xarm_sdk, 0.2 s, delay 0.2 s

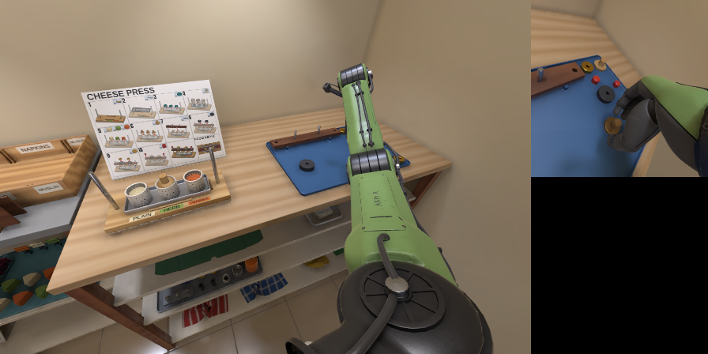R 451 -720 989, -7 1 -100, 6 -100 -1, 34, tips 15 22 124, 24 71 125, 7 71 125, -10 40 66. Base. Head -38 41. Camera 116 -52 1352, 59 -46 -66, -61 -79 0
arm.set_servo_cartesian([451.3, -720.5, 989.1, -179.3, 3.7, 3.4])
arm.set_gripper_position(298)
arm.move_thumb(14.9, 22.4, 124.1)
arm.move_index(23.9, 71.1, 125.4)
arm.move_middle(6.6, 70.9, 124.9)
arm.move_ring(-9.9, 40.4, 65.5)
base.move(0.0, 0.0, 0.0)
head.move(-37.9, 41.3)

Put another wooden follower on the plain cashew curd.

arm.set_servo_cartesian([415.6, -778.1, 938.2, -179.9, 0.1, -7.2])
arm.set_gripper_position(297)
arm.move_thumb(14.5, 22.2, 124.1)
arm.move_index(23.9, 70.6, 125.3)
arm.move_ring(-9.9, 40.4, 65.6)
head.move(-37.7, 41.3)
